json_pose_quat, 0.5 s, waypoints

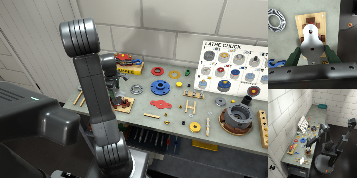R 432 136 113, 0 0 -100, -100 3 0, 65. Base. Camera -203 -214 921, 63 23 -75, 28 -96 -7
{"arm": {"position": [0.432, 0.136, 0.113], "rotation": [0.001, -0.695, 0.719, 0.000], "gripper": 0.065}, "base": [0.000, 0.000, 0.000]}

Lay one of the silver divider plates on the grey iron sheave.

{"arm": {"position": [0.431, 0.137, 0.102], "rotation": [0.000, -0.703, 0.712, 0.000], "gripper": 0.056}}
